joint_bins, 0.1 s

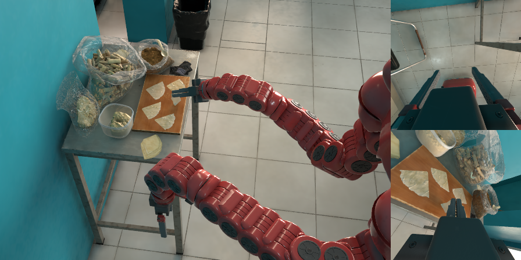R joints -1 11 34 19 54 -19 -46, 722 -496 779, 80 -29 -52, 19 -70 69, 2. L joints 16 31 -23 1 3 -32 30, 668 -12 722, 0 0 -100, 0 -100 0, 80. Torso joints 472. Camera 464 695 1989, 10 -64 -76, -99 -15 -1

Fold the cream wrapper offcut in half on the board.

126 127 128 127 131 129 124 15 128 128 128 128 129 128 128 255 128
